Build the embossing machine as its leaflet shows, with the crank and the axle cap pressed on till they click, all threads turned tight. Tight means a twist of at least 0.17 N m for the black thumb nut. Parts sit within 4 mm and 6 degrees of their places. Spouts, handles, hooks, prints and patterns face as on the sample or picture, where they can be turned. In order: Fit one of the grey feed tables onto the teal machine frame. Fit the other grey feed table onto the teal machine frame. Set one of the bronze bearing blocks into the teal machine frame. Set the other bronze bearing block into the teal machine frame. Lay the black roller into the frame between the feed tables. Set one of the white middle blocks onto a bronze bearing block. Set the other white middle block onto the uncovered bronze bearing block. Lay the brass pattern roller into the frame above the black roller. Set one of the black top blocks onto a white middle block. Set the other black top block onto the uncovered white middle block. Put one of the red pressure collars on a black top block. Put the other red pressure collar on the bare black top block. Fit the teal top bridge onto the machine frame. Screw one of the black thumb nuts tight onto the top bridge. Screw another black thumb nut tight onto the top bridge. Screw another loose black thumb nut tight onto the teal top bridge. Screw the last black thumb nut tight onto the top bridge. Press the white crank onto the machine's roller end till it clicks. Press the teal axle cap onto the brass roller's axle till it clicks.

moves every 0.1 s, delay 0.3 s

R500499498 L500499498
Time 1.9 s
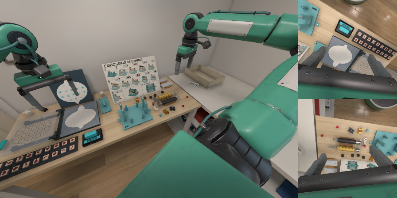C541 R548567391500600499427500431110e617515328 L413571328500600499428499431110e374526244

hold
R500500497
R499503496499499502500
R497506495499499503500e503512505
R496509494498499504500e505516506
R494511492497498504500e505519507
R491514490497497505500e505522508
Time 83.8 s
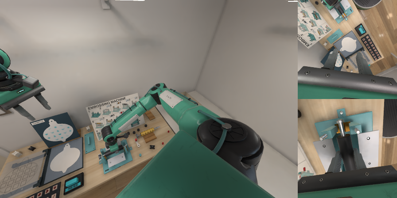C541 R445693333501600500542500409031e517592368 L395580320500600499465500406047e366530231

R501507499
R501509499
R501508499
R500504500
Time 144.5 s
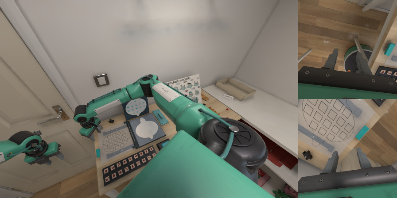C541 R418656340500600500471500404047e504576367 L377657303500600500589500545046e359558222

R516485493
R513494506
R511503519500501500500
R509512534e513503504
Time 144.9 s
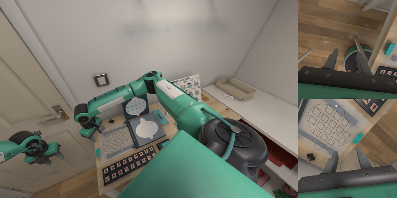C541 R425648335500600500471500404047e508572370 L377657303500600500589500545046e358558223

R507518544500501499500e512505503
R506521549500502499500e511508502
R505523549e510510501
R505524550500501500500e506510500
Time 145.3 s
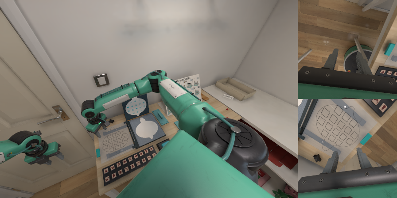C541 R429653350501600500469500405047e515573372 L377657303500600500589500545046e358558222

R503523550500501500500
R500523548
R496523545501501500500
R489521537501501500500
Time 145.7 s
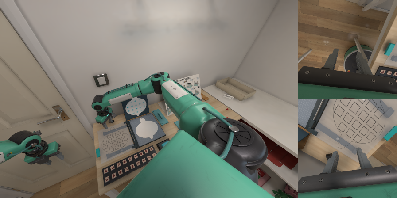C541 R430662369501600499468500405047e518577372 L377657303500600500589500545046e358558222

R483518529
R481515521
R483512516
R489507510
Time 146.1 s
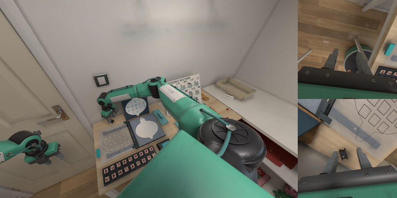C541 R426672386502600499466500406047e511583369 L377657303500600500589500545046e358558222

R494503505
hold
hold
hold
